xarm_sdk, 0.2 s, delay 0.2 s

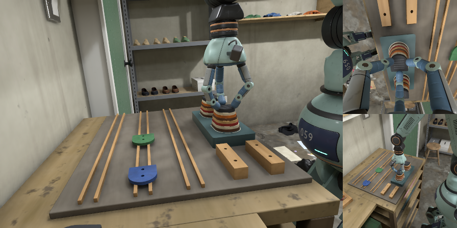R 343 41 99, 0 2 -100, 82 -58 -1, 30, tips 0 -23 144, 19 13 144, -20 11 144. Base. Camera 525 537 229, -10 -96 -28, -99 12 -7
arm.set_servo_cartesian([343.3, 41.4, 99.3, -179.5, -1.1, 54.7])
arm.set_gripper_position(181)
arm.move_thumb(0.0, -23.5, 144.1)
arm.move_index(19.0, 13.1, 144.2)
arm.move_middle(-20.1, 10.7, 144.0)
base.move(0.0, 0.0, 0.0)

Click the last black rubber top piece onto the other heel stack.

arm.set_servo_cartesian([342.6, 41.7, 86.6, -179.6, -0.6, 54.6])
arm.set_gripper_position(89)
arm.move_thumb(0.0, -11.7, 140.2)
arm.move_index(4.3, 2.2, 137.3)
arm.move_middle(-4.3, 2.6, 137.1)
base.move(0.0, 0.1, 0.0)
